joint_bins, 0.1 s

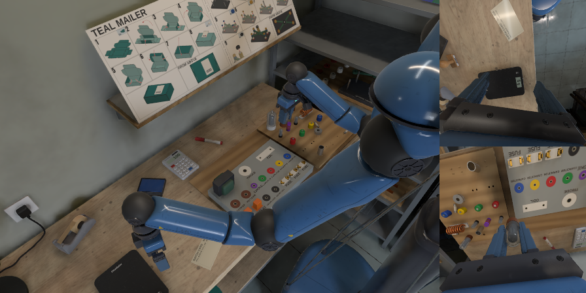R joints -1 7 113 0 -114 10, 477 -211 1027, 10 -1 -99, 17 99 1, 28. L joints 33 27 86 0 -114 26, 501 495 1046, 0 0 -100, -86 50 0, 94. Torso joints 816. Base. Camera 85 670 1880, 44 -52 -73, -80 -59 -7

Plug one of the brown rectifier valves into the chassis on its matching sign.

115 127 129 129 127 142 0 128 128 128 128 128 128 255 128 128 128 128
